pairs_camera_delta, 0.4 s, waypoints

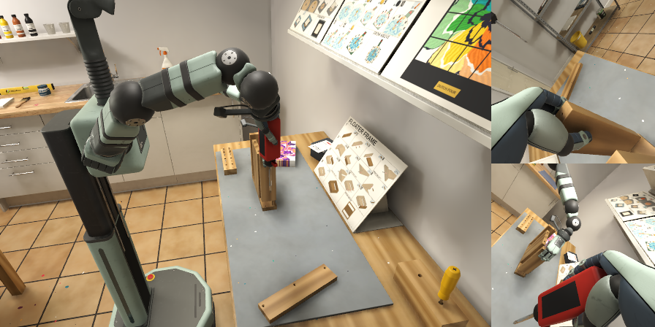R 46 -65 752, 7 76 64, 21 -64 74, 25, tips -17 18 97, 18 51 103, 6 61 105, -12 61 102. L 75 -3 1113, 7 86 51, -5 -51 86, 13, tips 13 -24 104, 18 -51 105, 3 -50 105, -10 -49 102. Base. Camera 816, -7 -85 -53

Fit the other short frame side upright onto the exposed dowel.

R: position x=-1 y=-1 z=+0 rotation rx=+0.0 ry=-0.7 rz=-0.3 grip=-15 thumb thumb_x=+24 thumb_y=+46 thumb_z=-17 index index_x=-1 index_y=-20 index_z=-10 middle middle_x=-2 middle_y=-16 middle_z=-6 ring ring_x=+2 ring_y=-9 ring_z=-3 | L: position x=-1 y=+6 z=+1 rotation rx=+0.2 ry=-0.1 rz=-0.2 grip=-13 thumb thumb_x=+1 thumb_y=-15 thumb_z=-5 index index_x=-2 index_y=+9 index_z=-2 middle middle_x=+0 middle_y=+2 middle_z=-1 ring ring_x=+0 ring_y=+3 ring_z=+0 | base forward=+0 left=+0 turn_left=+0.0
